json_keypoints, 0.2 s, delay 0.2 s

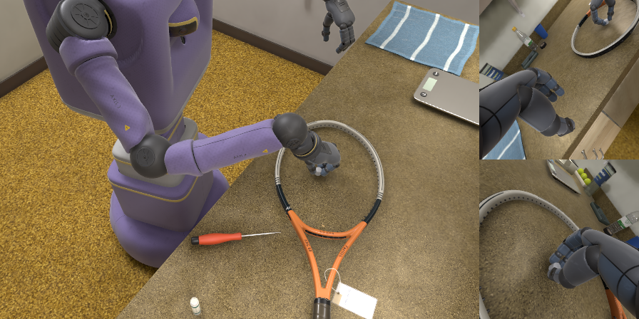R 616 -246 22, 0 0 -100, 86 51 0, 7, tips 17 26 106, 26 49 107, 7 49 107. L 572 129 120, 0 0 -100, -81 59 0, 44, tips 17 -10 106, 26 -70 107, 7 -70 107. Camera 606 -848 777, -19 59 -78, 95 30 0
{"right": {"points": [615.8, -245.9, 142.3, 603.9, -253.0, 22.3, 627.1, -239.4, 22.2], "thumb": [17.5, 26.5, 105.6], "index": [26.3, 48.9, 106.8], "middle": [7.2, 48.9, 106.8]}, "left": {"points": [572.9, 129.0, 240.1, 546.7, 147.5, 120.1, 598.2, 110.0, 120.0], "thumb": [16.8, -10.4, 105.5], "index": [26.3, -69.8, 106.6], "middle": [7.2, -69.8, 106.6]}}

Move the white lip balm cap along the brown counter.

{"right": {"points": [612.9, -199.2, 175.8, 604.0, -204.8, 55.8, 621.1, -194.3, 55.7], "thumb": [17.5, 33.8, 103.7], "index": [26.3, 43.1, 104.0], "middle": [7.2, 46.1, 105.0]}, "left": {"points": [572.8, 129.1, 240.2, 546.4, 147.8, 120.2, 598.4, 109.9, 120.1], "thumb": [17.0, -10.0, 105.6], "index": [26.3, -70.0, 106.7], "middle": [7.2, -70.0, 106.7]}}
